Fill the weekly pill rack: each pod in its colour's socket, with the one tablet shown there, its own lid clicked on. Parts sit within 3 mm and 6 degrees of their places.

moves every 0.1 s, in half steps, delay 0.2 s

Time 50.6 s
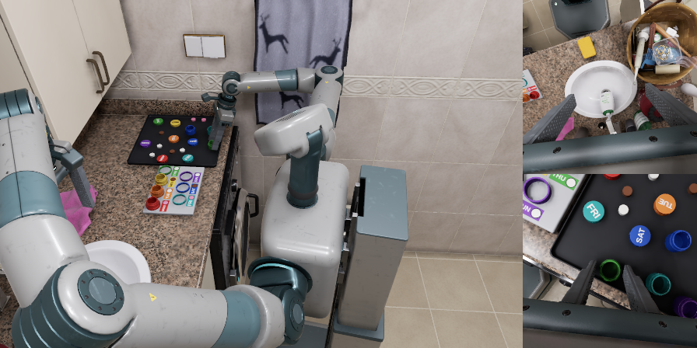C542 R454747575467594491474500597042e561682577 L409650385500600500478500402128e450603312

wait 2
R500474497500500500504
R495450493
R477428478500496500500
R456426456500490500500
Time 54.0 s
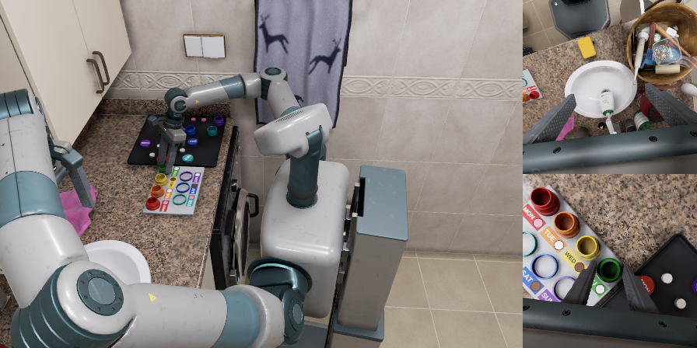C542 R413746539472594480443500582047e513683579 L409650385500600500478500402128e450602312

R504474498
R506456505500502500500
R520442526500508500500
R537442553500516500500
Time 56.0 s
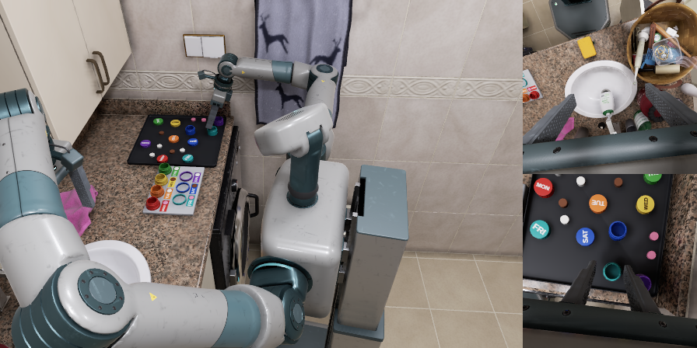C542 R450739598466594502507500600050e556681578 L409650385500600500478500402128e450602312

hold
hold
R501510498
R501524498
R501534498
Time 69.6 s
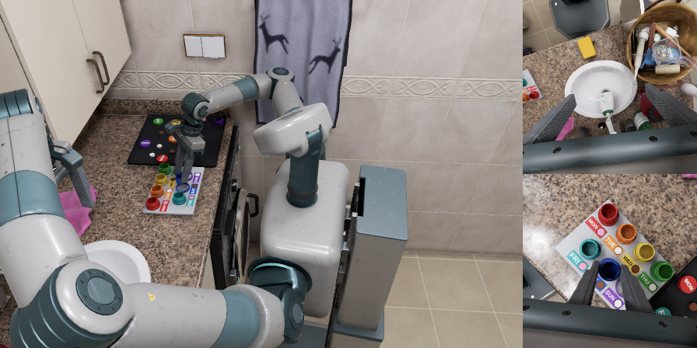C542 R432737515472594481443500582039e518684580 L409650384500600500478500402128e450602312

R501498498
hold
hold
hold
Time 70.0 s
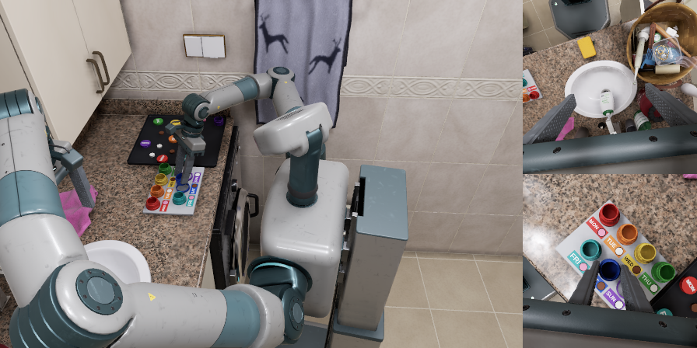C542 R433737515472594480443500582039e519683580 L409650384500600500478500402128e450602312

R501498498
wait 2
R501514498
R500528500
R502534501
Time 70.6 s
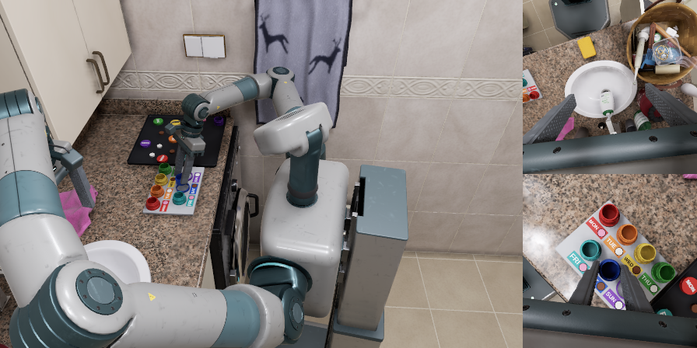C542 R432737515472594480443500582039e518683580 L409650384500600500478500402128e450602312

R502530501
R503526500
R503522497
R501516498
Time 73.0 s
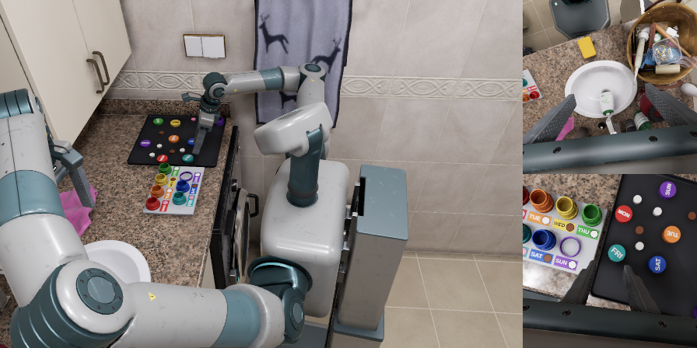C542 R442735557466594499498501600050e546681580 L409650385500600500478500402128e450602312

R535496637502558501500e531502497
R535496637503558500500e523504498
R536498636501558498500e511504499
R533496636501558498500e503500500
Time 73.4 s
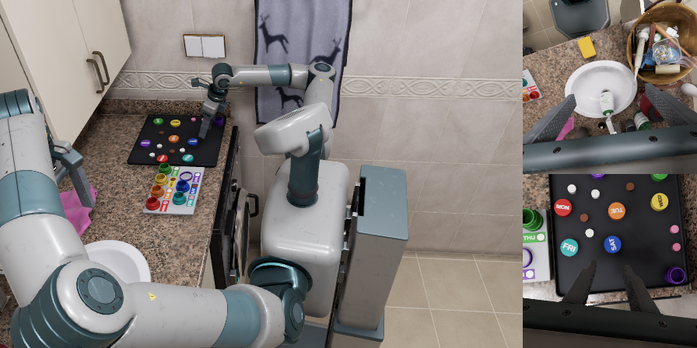C542 R448735581467594510532501595050e554680579 L409650385500600500478500402128e450602312

R533502633501558498500e494500501
R529510619503552500500e490502502
R525520598503546500500e487504503
R518526566503534500500e489504501
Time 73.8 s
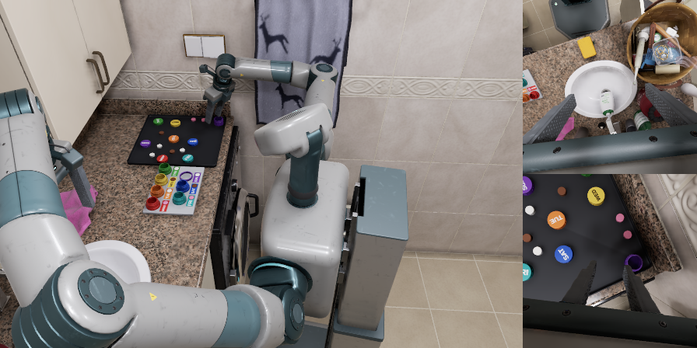C542 R453735604473594520562501578050e555680578 L409650385500600500478500402128e450602312

R510528539503522500500e490504502
R504520517e494504501
hold
hold
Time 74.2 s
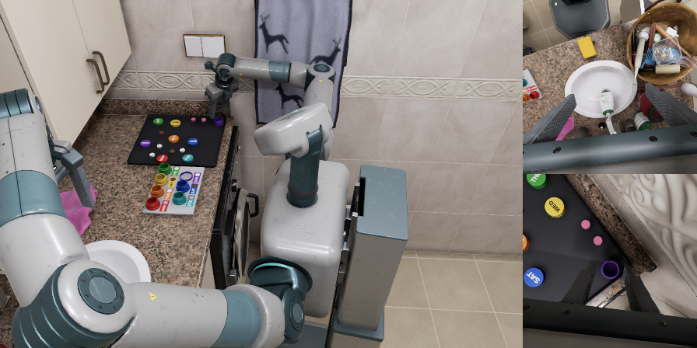C542 R456740616478594526576500565050e554681579 L409650385500600500478500402128e450602312

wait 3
R503496497
hold
hold
R501510496
R502524494
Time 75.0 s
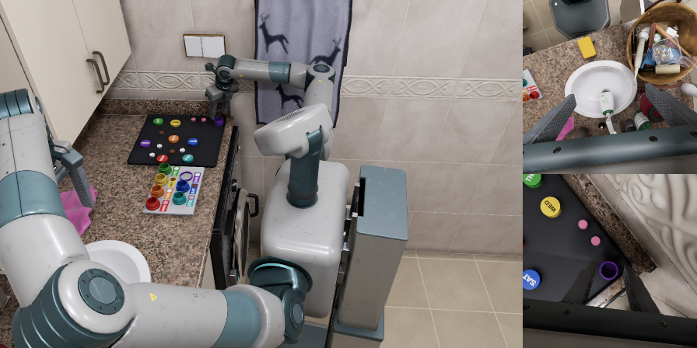C542 R456741616478594526576500564050e554681579 L409650385500600500478500402128e450603312

R502534494
R503532497
R501522498
hold
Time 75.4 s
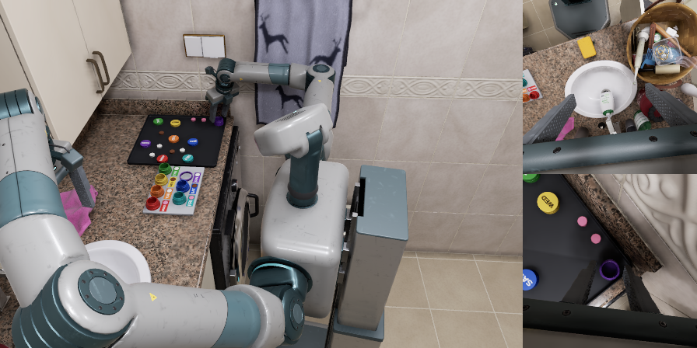C542 R456745616478594526576500565050e554681579 L409650385500600500478500402128e450603312

hold
R503498497499500502481
R503496497
hold
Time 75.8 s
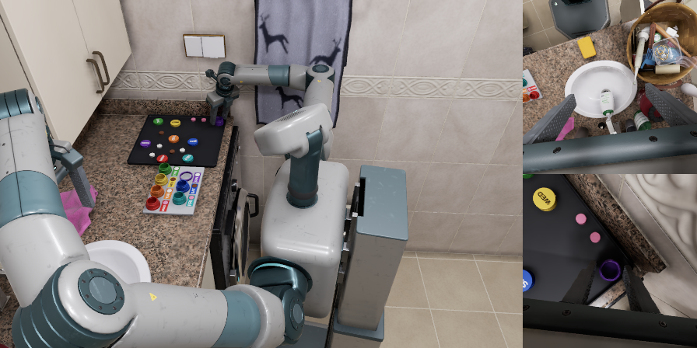C542 R456747616478594526576500564049e554681579 L409650385500600500478500402128e450603312

hold
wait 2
R500474497
R499452492
R493430468502488501500
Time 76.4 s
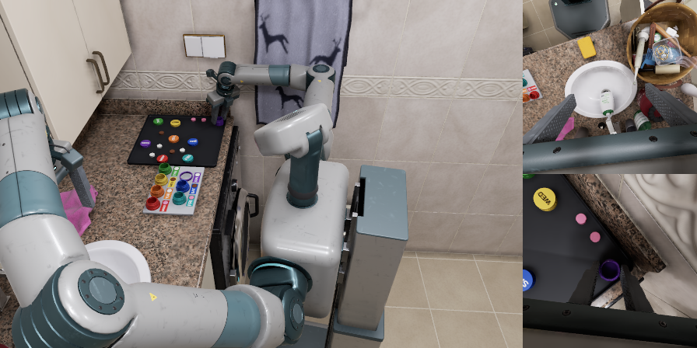C542 R457747616478594526576500564039e554681579 L409650385500600500478500402128e450603312

R485426439501474498500
R478440407501456498500
R470460382500444500500
R467482370500436500500
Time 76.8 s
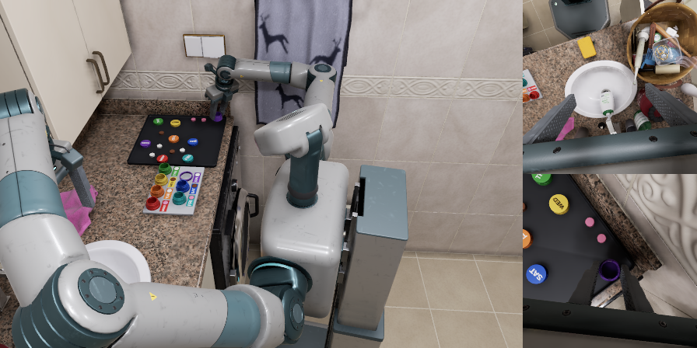C542 R455738612476594525573500569039e555680578 L409650385500600500478500402128e450603312

R467492364498434499500
R466498361498432499500
R465498360497432500500
R465498360497432500500
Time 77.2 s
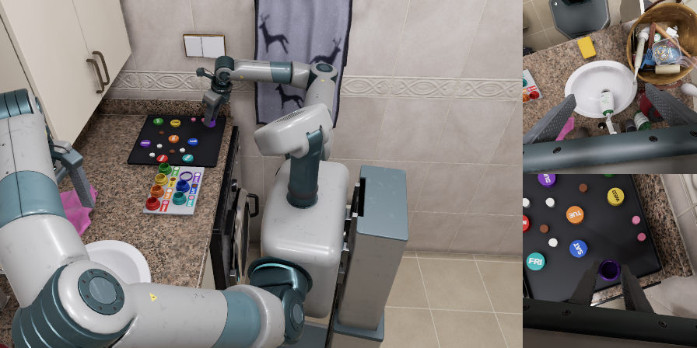C542 R450733592470594516545499589039e555680578 L409650384500600500478500402128e450603312

R465498360497432500500
R464498362499432502500
R465498363500432500500e437504508 Le496500502
R466500361498432499500e428502506
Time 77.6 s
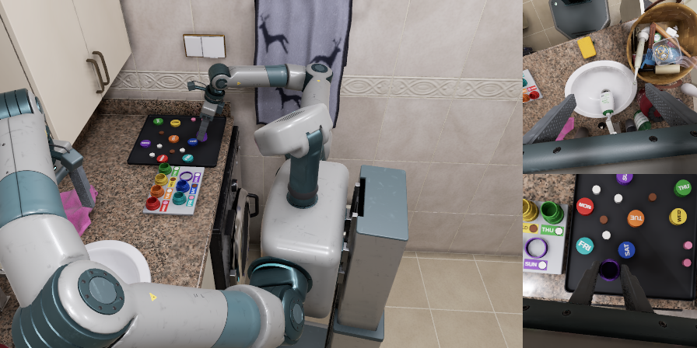C542 R444733569466594503507499600039e550681579 L409650385500600500478500402128e450603312

R467498364498432499500e421502505
R469504374498438499500e421506502
R474508393499448502500e428508500
R482514424499462502500e446506500
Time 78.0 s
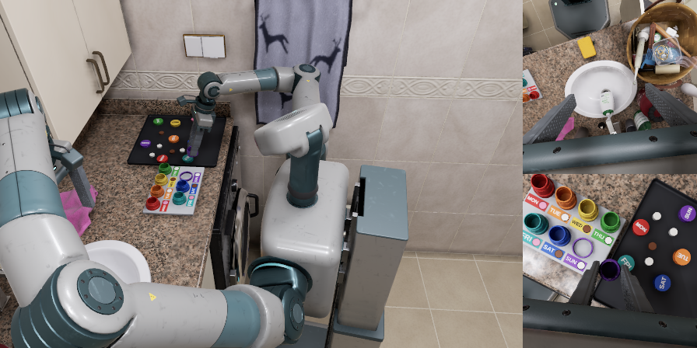C542 R438734546468594490468500595039e539682581 L409650385500600500478500402128e450602312

R489518450499476502500
R497514475500488500500
R500508487500494500500
hold
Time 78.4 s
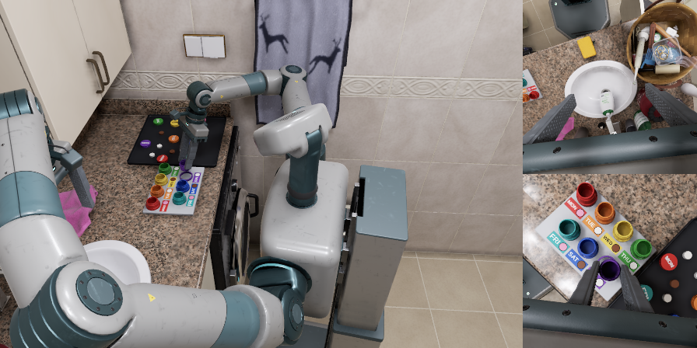C542 R434736531471594481445500583039e529683581 L409650384500600500478500402128e450602312

hold
hold
R501512498
R500524500
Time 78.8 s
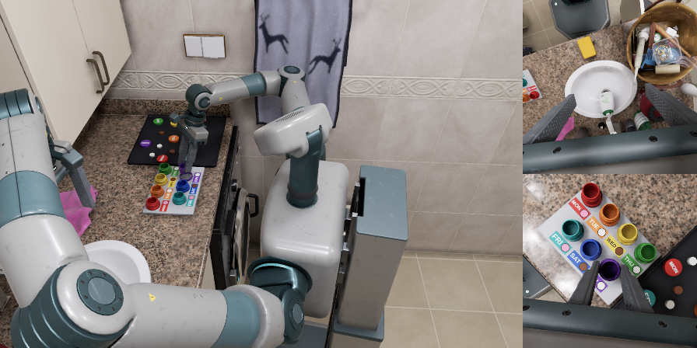C542 R433737530472594481443500582039e528683581 L409650385500600500478500402128e450602312

R501532498
R500530500
R501526498
R501522498
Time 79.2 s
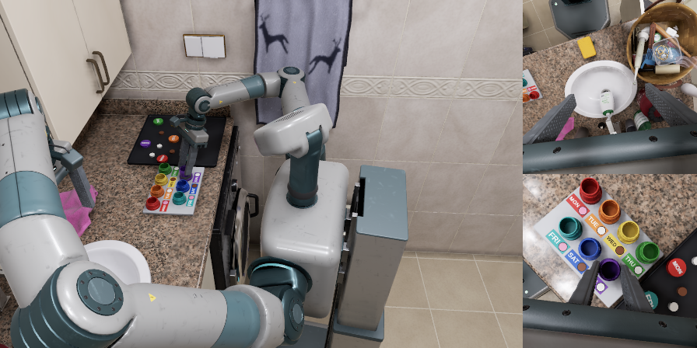C542 R433741530472594480443500582039e528684581 L409650385500600500478500402128e450602312

R504514498
hold
hold
R501500498
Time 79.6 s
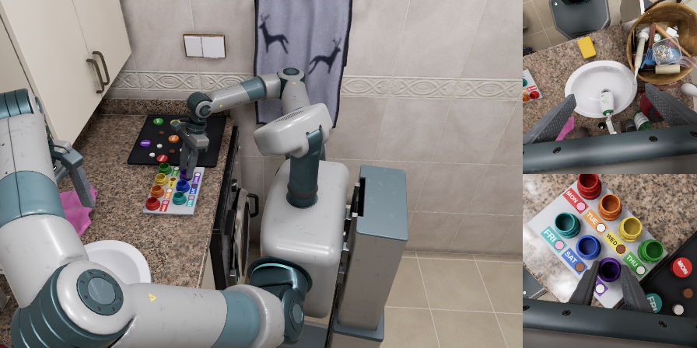C542 R433745530472594481443500582039e528685581 L409650385500600500478500402128e450602312

hold
hold
R501500498500500500510
R501500498500500500508
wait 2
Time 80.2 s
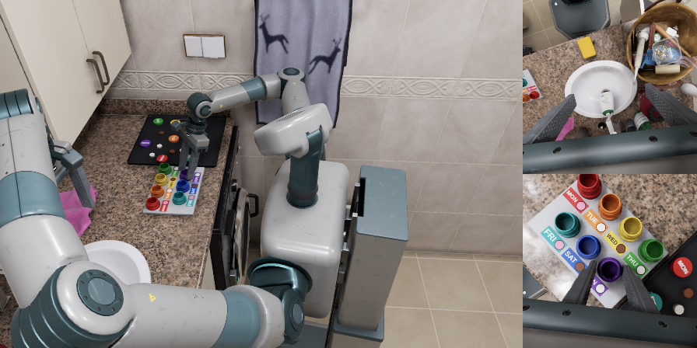C542 R433745530472594481443500582048e529685581 L409650384500600500478500402128e450602312

R501486498
R502464501
R504446521499512502500
R507440552499532502500
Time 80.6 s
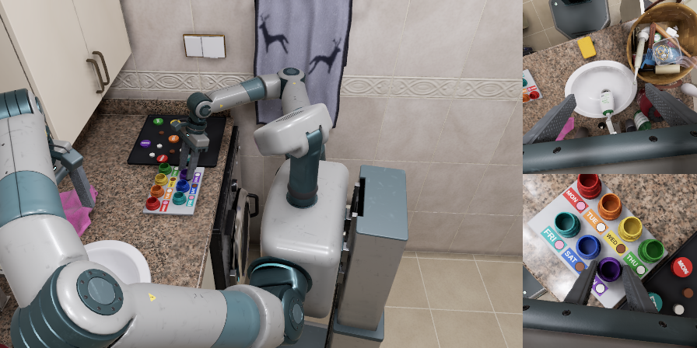C542 R433745530472594480443500582046e529685581 L409650385500600500478500402128e450602312

R510448586499554504500
R514466612499572504500
R515480626499584507481
R516492635499588507500
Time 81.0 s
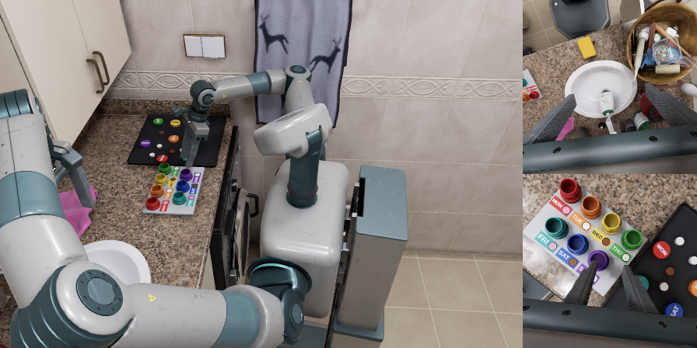C542 R434736540467594486460500592047e533683581 L409650384500600500478500402128e450602312

R516496635501590506500
R515498636501590506500
R516496635503590505500
R516496635505590507500
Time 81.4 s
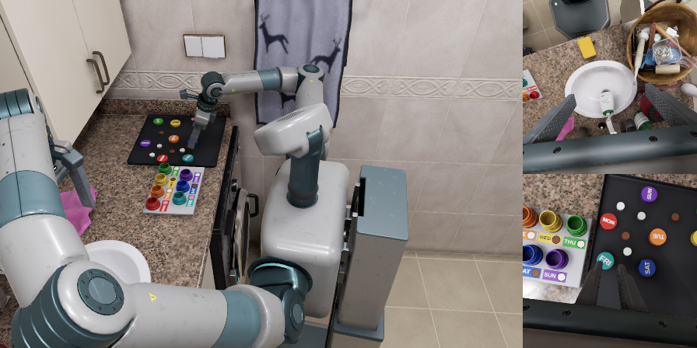C542 R437735562462592503510501599028e544682580 L409650385500600500478500402128e450602312

R516496635506588505500
R516498635506590505500
R515500634506590505500
R512506634507590504500
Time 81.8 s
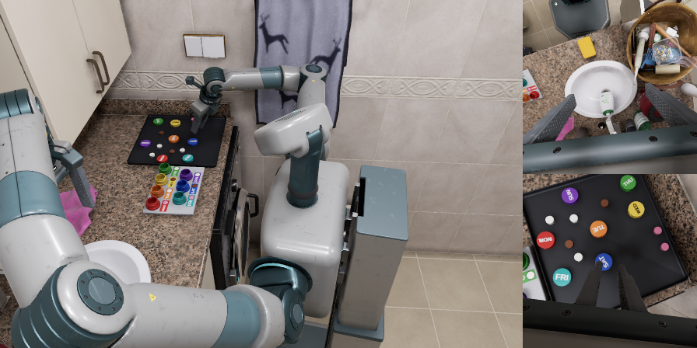C542 R439735586466591524559501581028e547682580 L409650385500600500478500402128e450602312

R511518623507584504500e442506504 Le496500505
R506530606507576501500
R503536578507560501500
R499536551506542499500
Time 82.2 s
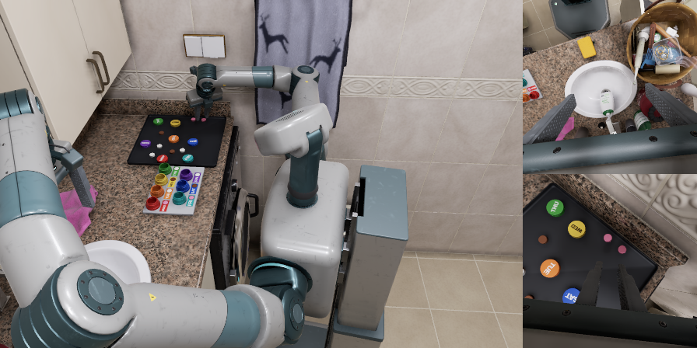C542 R441737608481590540591501541028e540683580 L409650385500600500478500402128e450602312

R498528527504524501500
hold
hold
hold
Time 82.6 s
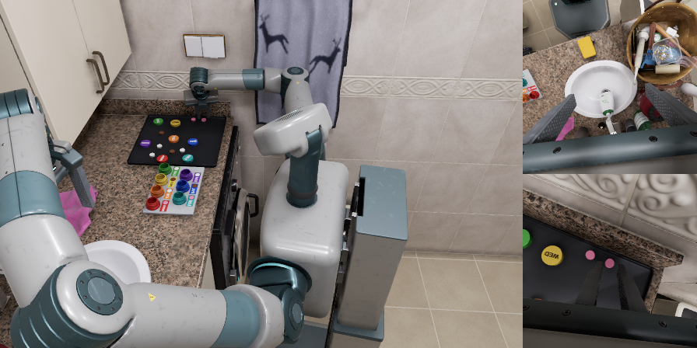C542 R441743618492589546598500518027e532684581 L409650385500600500478500402128e450602312

hold
hold
R498512506
R496526515
R496536520
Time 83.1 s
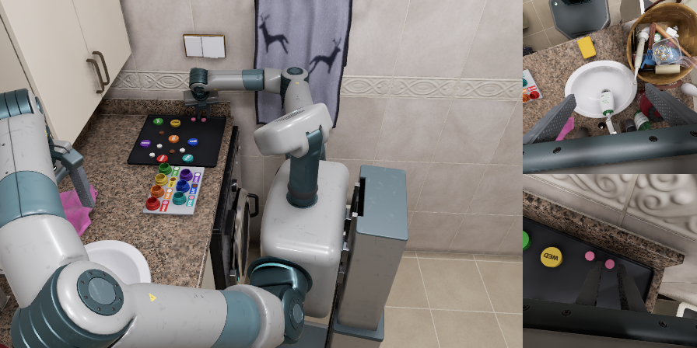C542 R441743618492588546599500517027e532684581 L409650385500600500478500402128e450602312

R499532517
R500520510
hold
hold
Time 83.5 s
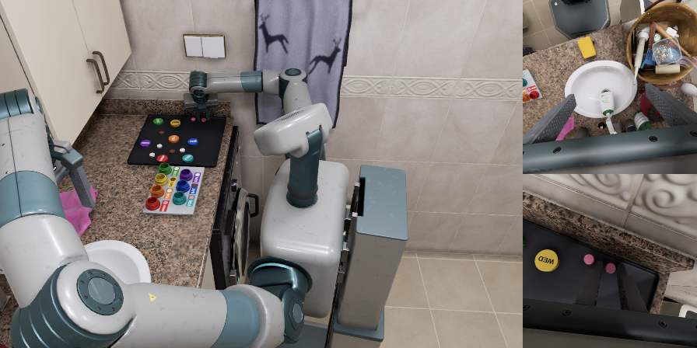C542 R440748621492588546598500517027e531686581 L409650385500600500478500402128e450602312

hold
hold
R501496498500500500485
hold
hold
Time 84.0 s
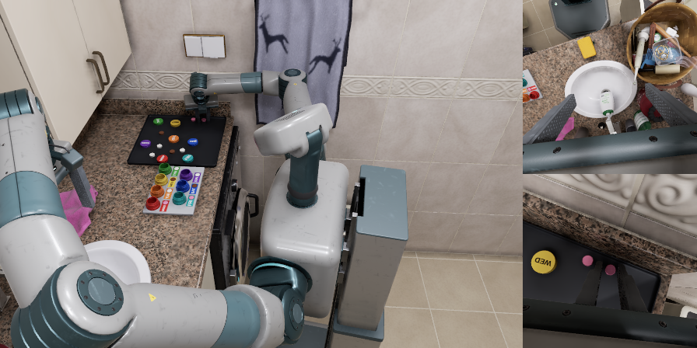C542 R440750621492588546598500517028e530686581 L409650384500600500478500402128e450602312

hold
R503494497
R503478487
R504456473
R503434446500494500500
